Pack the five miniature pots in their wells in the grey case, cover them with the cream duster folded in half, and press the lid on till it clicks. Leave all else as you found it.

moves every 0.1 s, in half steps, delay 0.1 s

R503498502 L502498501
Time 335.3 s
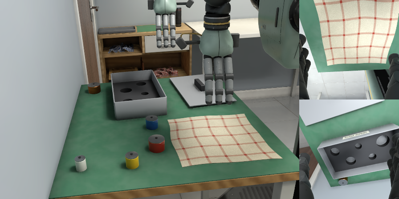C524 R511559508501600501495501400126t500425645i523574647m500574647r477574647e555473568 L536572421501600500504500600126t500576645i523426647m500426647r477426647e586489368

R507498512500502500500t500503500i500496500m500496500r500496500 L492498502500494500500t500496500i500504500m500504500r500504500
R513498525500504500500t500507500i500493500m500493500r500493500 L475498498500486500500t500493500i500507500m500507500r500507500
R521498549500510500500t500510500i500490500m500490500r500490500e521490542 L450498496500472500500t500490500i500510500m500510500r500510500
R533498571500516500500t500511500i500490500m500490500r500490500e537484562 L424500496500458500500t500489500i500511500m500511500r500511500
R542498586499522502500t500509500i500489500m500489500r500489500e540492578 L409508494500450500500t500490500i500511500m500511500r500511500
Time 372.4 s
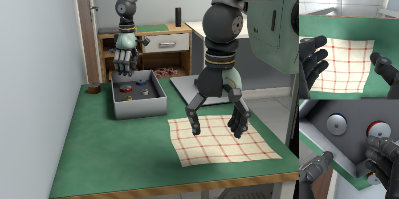C524 R476591526498600502455501411052t500464645i523534646m500535647r477534646e527494573 L532586393500600501400500494069t500544645i523457647m500457647r477457647e589504348

R406500499502424508500e470532454
R407500500501424510500e470536454
R415510500499430509500e470544457
R426526500497442508500e470552457
R452534500498464506500e477548469
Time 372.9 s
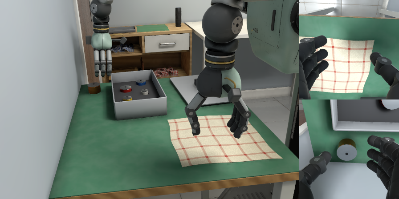C524 R449590526491600498524501403058t500461645i523537646m500537647r477537646e519502561 L532586393500600501400500494069t500544645i523457647m500457647r477457647e589503348

R480532501501484503500e486538484
R496518502
hold
hold
hold
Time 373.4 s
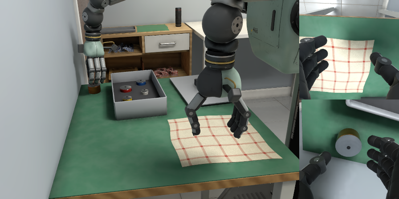C524 R440598525490599495546501411058t500461645i523537646m500537647r477537646e516509557 L532586393500600501400500494069t500544645i523457647m500457647r477457647e589504348

R502514504
R501530503t500502500i500499500m500498500r500499500
R501534503t500505500i500495500m500495500r500495500
R502528501
R503518502t500505500i500495500m500495500r500495500
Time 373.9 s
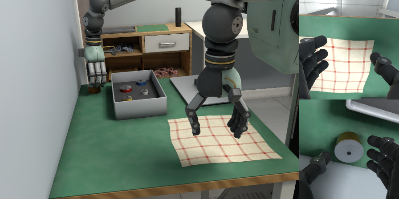C524 R440602525490599496546501411057t500462645i523537646m500537647r477537646e515512557 L532586393500600501400500494069t500544645i523457647m500457647r477457647e589504348

Rt500501500i500500501m500499500r500500501
Rt500505499i500498500m500497500r500498500
Rt500511497i500495499m500494499r500495499
Rt500516496i500491498m500491498r500491498
Rt500513497i500493499r500493499
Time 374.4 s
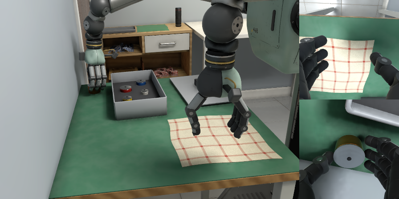C524 R440605525489599495546501411046t500468645i523532646m500532647r477532646e514513557 L532586393500600501400500494069t500544645i523457647m500457647r477457647e589504348

R502492501499496502500m500491499
R503484502499488502500t500506499i500499500m500491499r500499500
R503474502500476500500t500503500i500501501m500492499r500501501
R504466500500466500500t500501500i500502501m500493499e500492493
R508456495500454500500t500501500r500502500
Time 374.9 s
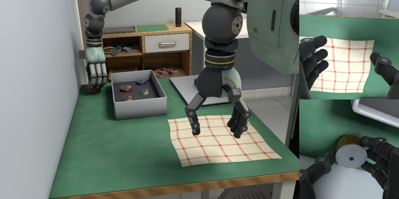C524 R440603526490599494555501416045t500471644i523526646m500534647r477526646e515511558 L532586393500600501400500494069t500544645i523457647m500457647r477457647e589504348

R512454493500444500500t500500501i500502500m500494499r500502500
R519452486500432500500i500502500m500495499e506476490
R527454480500426500500
R534462472500422500500t500501499r500501500
R539472465500422500500t500501499i500501500
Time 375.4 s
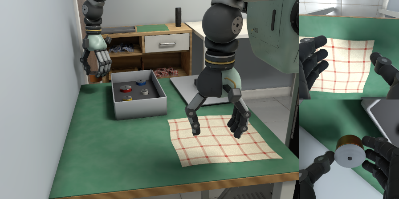C524 R443592523494599490588500452046t500468645i523528646m500533647r477528646e517505558 L532586393500600501400500494069t500544645i523457647m500457647r477457647e589503348

R543482463500422500500e504486486
R543490463500422500500m500497500
R543496463500422500500t500504499m500496499e502492482
R544498462500422500500t500505499i500499500m500495499r500499500e503492481
R545500463500422500500
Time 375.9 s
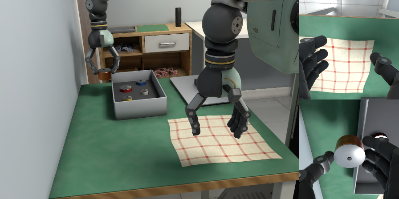C524 R454586512503599489595500532047t500468645i523529646m500532647r477529646e519499555 L532586393500600501400500494069t500544645i523457647m500457647r477457647e589503348

R546498461500422500500e504488472
R544496462500424500500e502492471
R544498462500422500500m500496500
R544500462500422500500t500503500
R546500461500422500500e506488466
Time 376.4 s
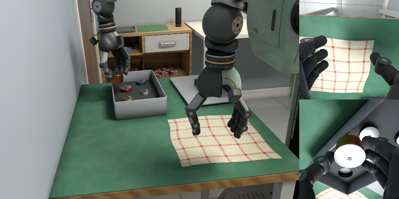C524 R466586501510599494548500588046t500468645i523529646m500532647r477528646e520494548 L532586393500600501400500494069t500544645i523457647m500457647r477457647e589503348

R546498461500422500500t500502500r500501500e504492467
R545500463500422500500t500501500i500501500m500496499e509486463
R544500462499424502500e515478462
R546500461500422500500
R545502463500422500500
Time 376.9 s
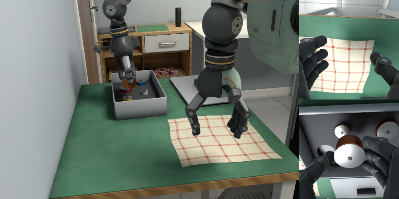C524 R478587489512599503475500597046t500468645i523529646m500532647r477529646e523489539 L532586393500600501400500494069t500544645i523457647m500457647r477457647e589503348

R545504463498424499500
R543506463498430499500
R539508468500438500500
R532510476499450502500t500503499
R524512482499462502500
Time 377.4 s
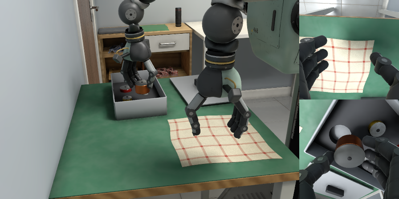C524 R490589479508599510419501558046t500468645i523529646m500532647r477529646e529483528 L532586393500600501400500494069t500544645i523457647m500457647r477457647e589503348

R514510490500474500500
R510510495498484499500
R506506499m500495499
hold
R501498503500500500500i500499500
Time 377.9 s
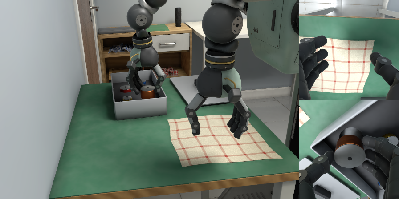C524 R493592476506599510408501538046t500468645i523529646m500532647r477529646e530483525 L532586393500600501400500494069t500544645i523457647m500457647r477457647e589503348

hold
R502500501r500499500
R501512503
R498524506
R500528504
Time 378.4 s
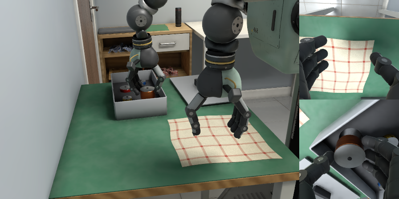C524 R493593476506599511408501538046t500468645i523529646m500532647r477529646e529484525 L532586393500600501400500494069t500544645i523457647m500457647r477457647e589503348

R501526503
R501518503m500496500r500501500
R501516503t500502500m500497500
R502516501t500501500m500499500r500501500
R503516502t500499500m500500499
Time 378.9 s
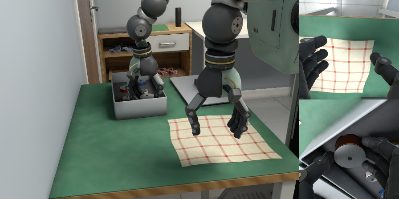C524 R493600476506599511408501538046t500468645i523529646m500532647r477529646e527488524 L532586393500600501400500494069t500544645i523457647m500457647r477457647e589503348

Ri500501500m500501500
Rt500499500i500502500r500501500
Rt500498500m500501500r500502500
R501496503t500497500i500504500m500503500r500504500 L502498504
R501488503500506500500i500505500m500502500r500505500 L510498511
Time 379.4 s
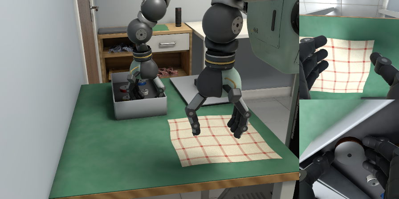C524 R493602476506599511408501538049t500467645i523530646m500533647r477530646e526489524 L532586393500600501400500494069t500544645i523457647m500457647r477457647e589503348

R501478503499516502500t500497500m500501500 L519500519
R502468501499528502500 L530504531
R503456502499540502500 L540512542
R502444504499556502500 L540526542
R506434502497566501500t500498500i500502501m500501500r500502501 L532538535
